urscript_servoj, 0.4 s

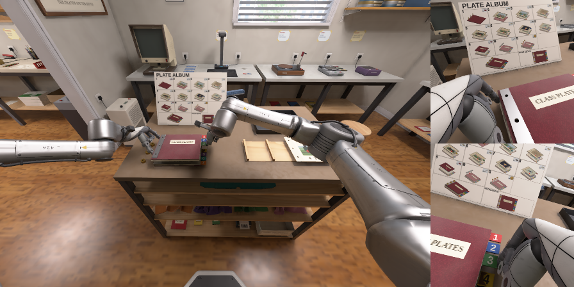R joints 71 34 -61 92 -133 74 -92, 664 38 37, 0 33 -94, 98 -18 -6, 0, tips 22 48 87, 19 50 134, 7 47 80, -11 44 72. L joints 72 81 -98 114 40 -19 98, 654 285 41, 2 -49 -87, -100 -4 0, 64, tips 10 5 134, 13 -104 135, 6 -47 74, -11 -45 66. Torso joints 691. Base. Head 0 42. Camera 141 2 516, 74 0 -67, 0 -100 0
servoj([1.2404, 0.5918, -1.0674, 1.6033, -2.3228, 1.2912, -1.6016]) # right
rq_move(255) # right
set_thumb([0.022, 0.048, 0.087]) # right
set_index([0.019, 0.050, 0.134]) # right
set_middle([0.007, 0.047, 0.080]) # right
set_ring([-0.011, 0.044, 0.072]) # right
servoj([1.2577, 1.4178, -1.7028, 1.9942, 0.7010, -0.3267, 1.7074]) # left
rq_move(97) # left
set_thumb([0.010, 0.005, 0.134]) # left
set_index([0.013, -0.104, 0.135]) # left
set_middle([0.006, -0.047, 0.074]) # left
set_ring([-0.011, -0.045, 0.066]) # left
set_torso([0.691])
set_base([0.000, 0.000, 0.0000])
set_head([0.0007, 0.7317])

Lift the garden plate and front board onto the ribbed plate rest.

servoj([1.2585, 0.5927, -1.0596, 1.6102, -2.3042, 1.3028, -1.6030]) # right
set_index([0.020, 0.046, 0.132]) # right
set_middle([0.006, 0.047, 0.080]) # right
set_ring([-0.011, 0.043, 0.072]) # right
servoj([1.2530, 1.4341, -1.6916, 1.9877, 0.7511, -0.2398, 1.7133]) # left
rq_move(134) # left
set_thumb([0.010, 0.000, 0.135]) # left
set_index([0.016, -0.102, 0.136]) # left
set_middle([0.006, -0.047, 0.075]) # left
set_ring([-0.011, -0.044, 0.066]) # left
set_base([0.000, 0.000, -0.0003])
set_head([0.0035, 0.7329])
